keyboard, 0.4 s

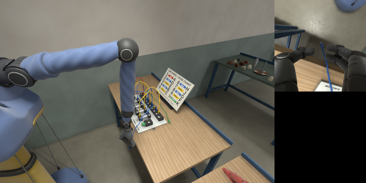R -96 999 692, 0 100 -1, -68 1 73, 31, tips 0 -27 158, 15 26 160, -15 26 160. Base. Camera 1847, -1 57 82, 100 2 0

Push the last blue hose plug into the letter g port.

> a2 r13 w4
